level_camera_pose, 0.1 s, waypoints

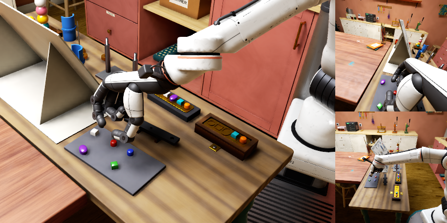R -103 589 670, -32 90 -30, -68 0 74, 17, tips 24 40 154, 24 94 156, 9 62 106, -14 57 94, -30 56 85. Camera 1448, 4 61 79, 100 -6 0
R474647417468590470432500574017t500500500i500500500m500500500r500500500l500500500

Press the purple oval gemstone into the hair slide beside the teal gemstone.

R464653416461589477449500586018t500499500i500499500l500500499
